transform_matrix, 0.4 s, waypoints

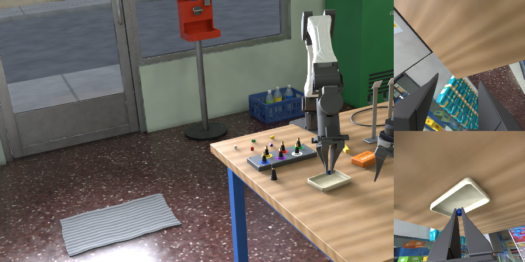R 284 31 35, 25 38 -89, -85 52 -1, 9. L 338 306 124, 45 -10 -89, -49 80 -34, 75. Camera 1158 1034 700, -41 -84 -37, -88 47 -9
right matrix: -0.458 -0.855 0.245 0.284 -0.765 0.519 0.381 0.031 -0.453 -0.013 -0.891 0.035; gripper: 0.009
left matrix: -0.743 -0.494 0.451 0.338 -0.591 0.801 -0.097 0.306 -0.314 -0.339 -0.887 0.124; gripper: 0.075

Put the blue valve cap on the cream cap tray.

right matrix: -0.490 -0.854 0.172 0.285 -0.804 0.520 0.290 0.035 -0.337 0.003 -0.941 0.017; gripper: 0.006
